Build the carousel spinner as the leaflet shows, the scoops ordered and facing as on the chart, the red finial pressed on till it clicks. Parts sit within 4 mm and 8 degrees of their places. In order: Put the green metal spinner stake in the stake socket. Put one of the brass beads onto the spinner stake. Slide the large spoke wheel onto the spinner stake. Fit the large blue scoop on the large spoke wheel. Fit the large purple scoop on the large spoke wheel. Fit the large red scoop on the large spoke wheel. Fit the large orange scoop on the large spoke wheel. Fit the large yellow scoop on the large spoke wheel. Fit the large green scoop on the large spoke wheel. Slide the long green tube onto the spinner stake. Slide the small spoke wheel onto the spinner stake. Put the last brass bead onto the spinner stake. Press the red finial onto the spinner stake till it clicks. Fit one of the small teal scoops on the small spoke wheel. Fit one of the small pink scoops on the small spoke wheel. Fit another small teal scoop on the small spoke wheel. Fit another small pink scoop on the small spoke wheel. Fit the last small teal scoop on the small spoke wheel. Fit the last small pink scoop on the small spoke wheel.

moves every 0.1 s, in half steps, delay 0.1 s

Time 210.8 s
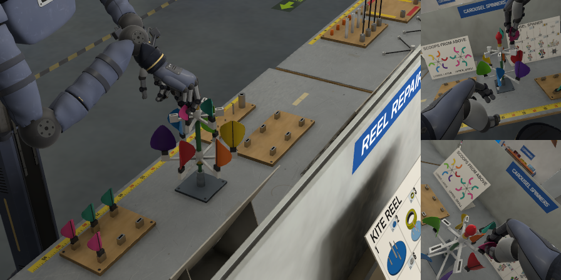C534 R475712600506600498599494484000t515542624i523553625m507552625r490543556l478542551e395691549 L445736660484591461408500540033t515477625i523430625m506429625r490459566l478461560e392656749

R518500496500464500500t500512495i499495498m499493496e512482458
R520500496502464500500t500511496m499494497
R520500498502464500500
R518500500500464498500
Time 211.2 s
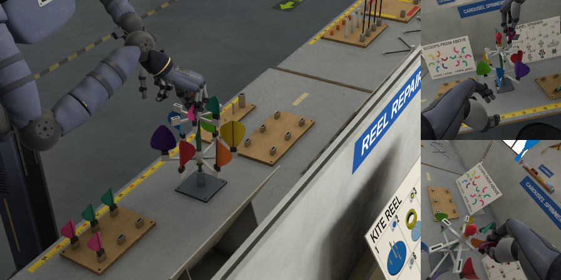C534 R479713600506600500600494508000t515542624i523553625m506552625r490543556l478542551e398688542 L445736660484591461408500540033t515477625i523430625m506429625r490459566l478461560e392656749

R518498502500466498500i500496498
R518500502500464500500t500513495i499495498
R518500504500464500500t500511496i499496499
R518500504502466500500t500512495i499495498m499493496
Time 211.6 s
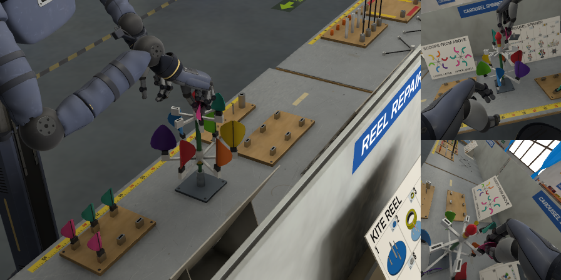C534 R483712600506600501594494534000t515542624i524553625m506552625r490543556l478542551e401684536 L445736660484591461408500540033t515477625i523430625m506429625r490459566l478461560e392656749

R514500506502472500500t500510496i499496498m499494497
R510498504500480500500t500512495i499495498
R506498502500490500500t500511496i499496499
hold
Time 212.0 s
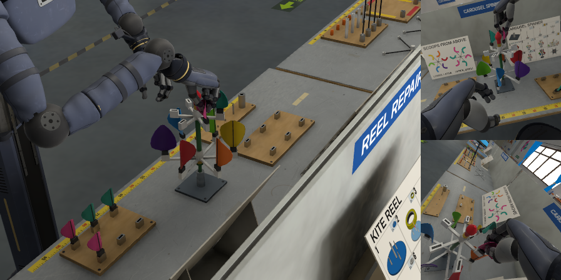C534 R486712601506600502586494551000t515542624i523553625m505552625r490543556l478542551e405680533 L445736660484591461408500540033t515477625i523430625m506429625r490459566l478461560e392656748

Rt500510496
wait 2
Rt500508498i499497499m500496498
Rt500503499i500499499m500499499
Rt500499500i500501500m500501500
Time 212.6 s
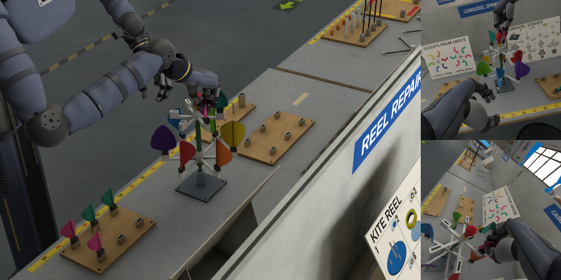C534 R486712601506600503586493551000t515542624i523553625m505552625r490543556l478542551e405679533 L445736660484591461408500540033t515477625i523430625m506429625r490459566l478461560e392656748

Rt500498500i500502500m500502500
Rt500497500i500504500m500503500
Rt500496500i500505500m500504500
Rt500491500i500508500m500509500r500498504l501498503
